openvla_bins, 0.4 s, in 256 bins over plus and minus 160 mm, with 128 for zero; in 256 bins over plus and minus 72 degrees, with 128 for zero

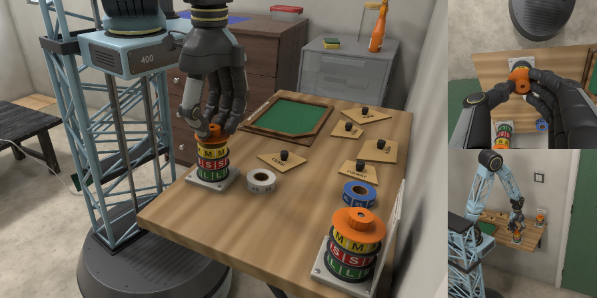R -23 -49 619, 0 86 52, 59 -42 69, 27, tips 0 -26 176, 30 19 177, 0 25 179, -30 19 177. Camera 400, 0 -86 -51

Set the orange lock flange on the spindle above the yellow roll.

128 129 129 128 100 111 21 128 128 128 128 128 128 128 128 128 128 128 128
